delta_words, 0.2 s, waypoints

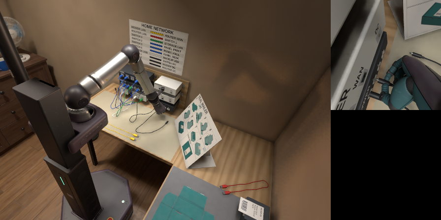R 36 953 1138, -15 75 64, 77 50 -40, 1, tips 17 35 106, 19 56 108, 7 45 63, -11 44 56, -22 42 51. Base. Camera 997, 6 64 76, 100 -9 0

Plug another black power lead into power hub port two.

R up 1 away 1 close 1t503519489i504483487m500500500r500500500l500500500 B500500500
